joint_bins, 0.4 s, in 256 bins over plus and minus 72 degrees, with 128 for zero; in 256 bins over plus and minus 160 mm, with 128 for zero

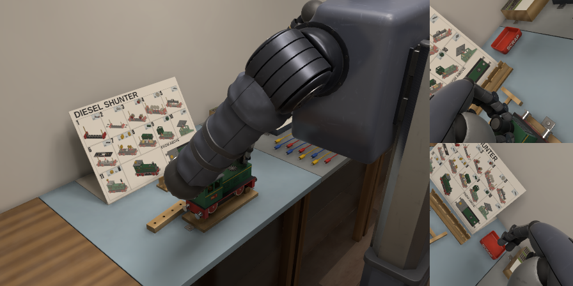R joints 52 85 -57 130 66 -55 31, 439 -300 333, 0 0 -100, 94 34 0, 78, tips 15 0 124, 24 93 126, 7 93 126, -10 40 66, -21 39 59. L joints 36 9 -81 103 5 -81 63, 396 -104 133, 0 -1 -100, -92 39 0, 14, tips 15 -31 125, 24 -59 126, 6 -61 125, -10 -40 66, -21 -40 59. Torso joints 820. Base. Camera -257 766 774, 58 -66 -48, -75 -66 0

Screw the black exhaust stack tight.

128 128 128 128 128 128 128 207 128 128 128 128 128 128 128 128 128 128 128 128 128 128 128 133 132 125 129 137 138 119 0 129 119 126 127 134 127 128 129 127 128 128 126 128 128 126 129 128 128 128
